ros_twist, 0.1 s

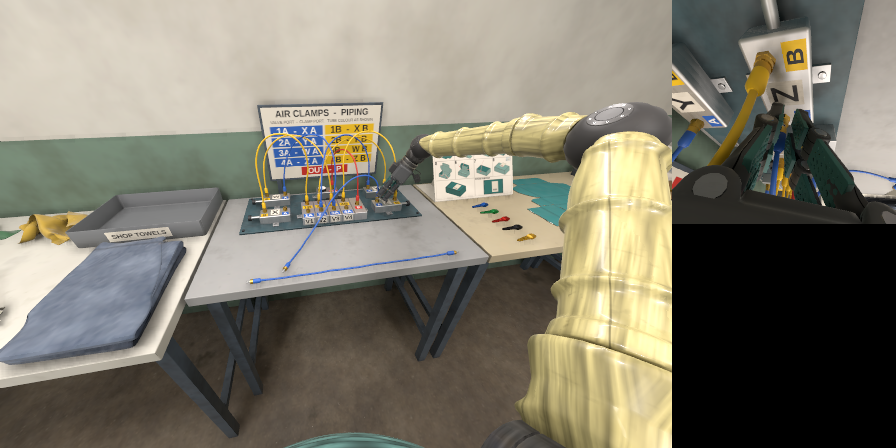R 876 -486 83, 24 44 -87, -83 55 5, 13. Base. Head -18 34. Camera 133 -28 511, 78 -26 -56, -32 -95 0

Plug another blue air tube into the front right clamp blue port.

twist: {linear: {x: 0.008, y: 0.007, z: -0.032}, angular: {x: -0.03, y: 0.00, z: 0.33}}
gripper: {position: 0.000}
cmd_vel: {linear: {x: 0.000, y: 0.000}, angular: {z: 0.00}}
head: {pan: 0.00, tilt: 0.00}
